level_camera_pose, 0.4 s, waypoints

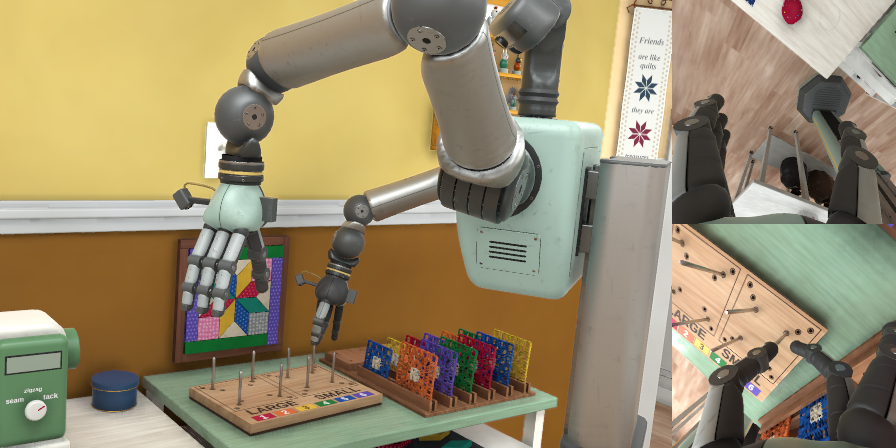R -4 530 1835, -24 94 -22, 18 27 95, 13, tips 0 -16 144, 23 102 129, 0 15 146, -23 103 129. L -117 253 1069, 0 100 0, 41 0 91, 126, tips 0 76 145, 23 -74 147, 0 -74 147, -23 -74 147. Base. Camera 635, 1 14 99, 100 -8 0
R499632709476594478518527595013t500500500i500500500m500500500r500500500 L471563517500600500541500591126t500500500i500500500m500500500r500500500 B500500500

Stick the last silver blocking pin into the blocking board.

R499632709477595479518526595015t500498501 L471563518500600500541500591126
